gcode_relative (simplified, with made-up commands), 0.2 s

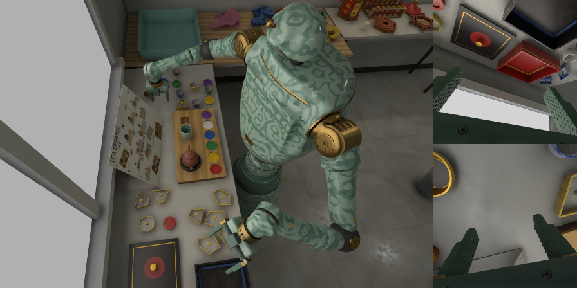R 370 -530 66, -1 0 -100, -88 47 0, 73. L 468 333 269, 64 0 -77, -1 100 0, 110. Base. Camera 564 409 1095, -28 -45 -85, -88 47 4

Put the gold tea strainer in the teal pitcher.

M100 (base) -9.3 -18.8 1.1
